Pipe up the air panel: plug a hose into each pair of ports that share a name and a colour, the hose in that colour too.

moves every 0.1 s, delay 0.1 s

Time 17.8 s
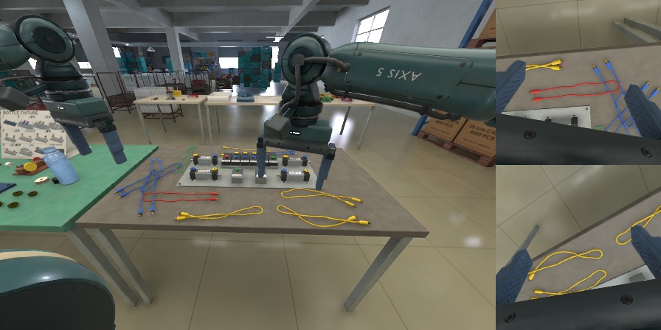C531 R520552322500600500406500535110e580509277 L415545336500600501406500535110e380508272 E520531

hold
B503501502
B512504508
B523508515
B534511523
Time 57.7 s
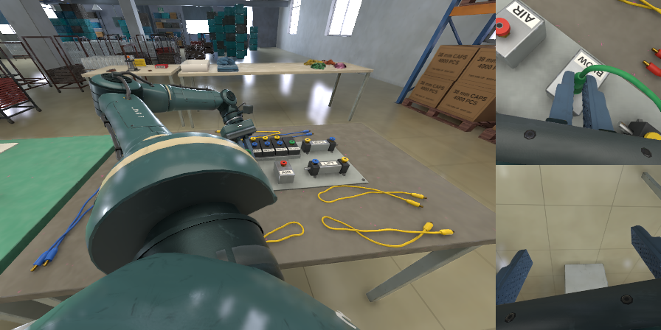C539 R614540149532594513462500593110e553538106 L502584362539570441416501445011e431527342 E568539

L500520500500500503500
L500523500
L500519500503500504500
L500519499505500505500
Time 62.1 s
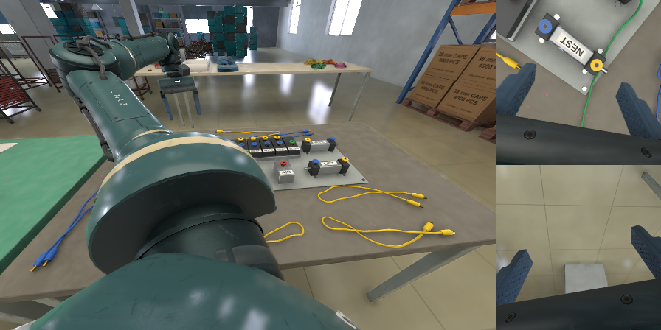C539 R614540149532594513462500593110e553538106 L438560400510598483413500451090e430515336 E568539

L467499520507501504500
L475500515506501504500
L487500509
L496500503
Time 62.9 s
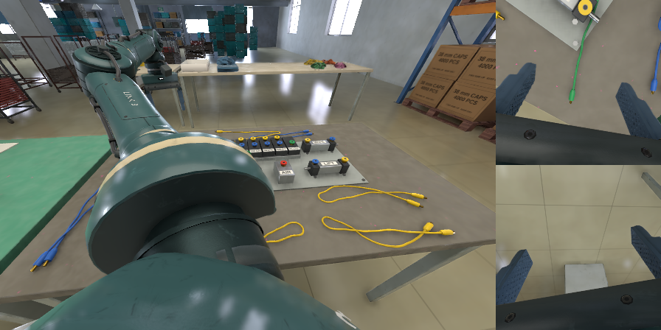C539 R614540149532594513462500593110e553538106 L424560409504600493412500453088e432516339 E568539

L482505524512499507460
L478506529514499507460
L478510530514499508460
L480517528514499508465
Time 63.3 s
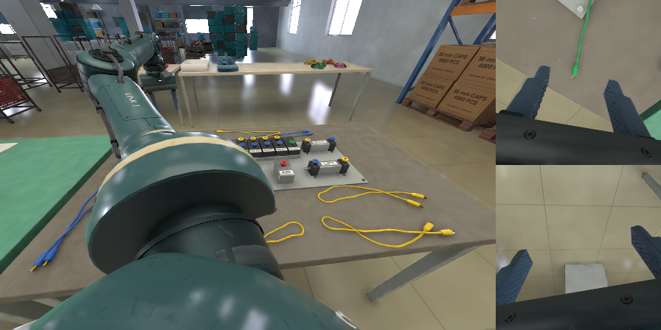C539 R614540149532594513462500593110e553538106 L416562419494599511413500451052e433519341 E568539

L485529521512499507500e491509493
L490540513510500506500e487509491
L495543507507500504500
L498540503505500503500
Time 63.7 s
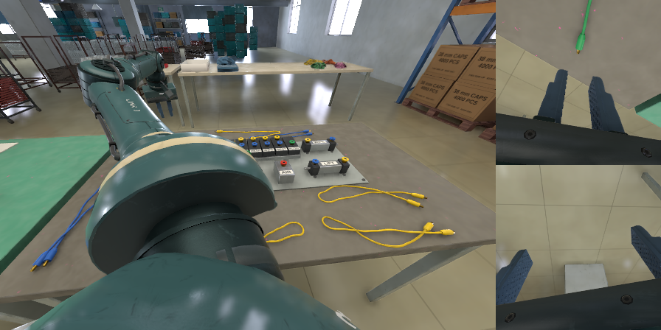C539 R614539149532594513462500593110e553538106 L410576427484595527413500450022e429523338 E568539

L499533501504500502500
L499525500503500501500
L500514500
hold
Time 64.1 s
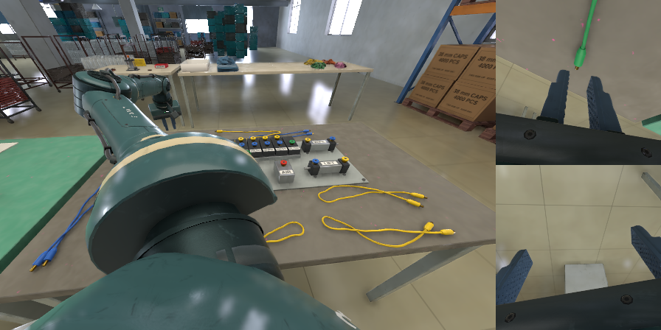C539 R614539149532594513462500593110e554538106 L410589428482593532413500450022e426526337 E568539

hold
hold
L499503501503498503504
L498506502507496506500
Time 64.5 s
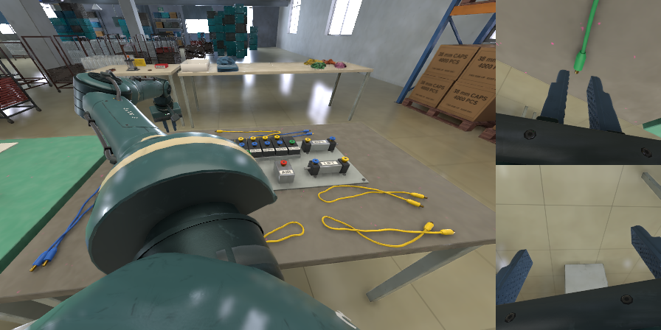C539 R614539149532594513462500593110e553538106 L410590428480592533414500449026e426526336 E568539

L497508503511494508500
L497509503513493509500
L498510503513494509500
L498510503513494508500
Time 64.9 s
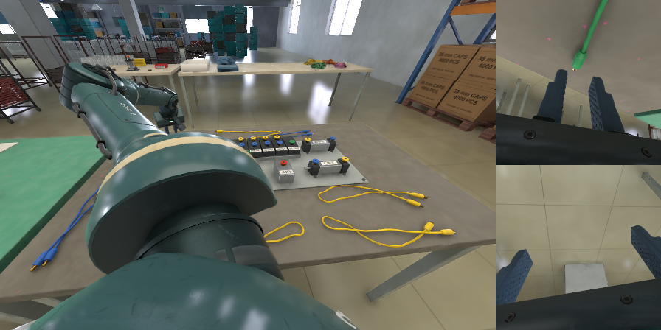C539 R614539149532594513462500593110e553538106 L409594430465582546419499441026e426521335 E568539

L498510502512494508500
L499510501510495507500
L500512501506497504500
L499513501
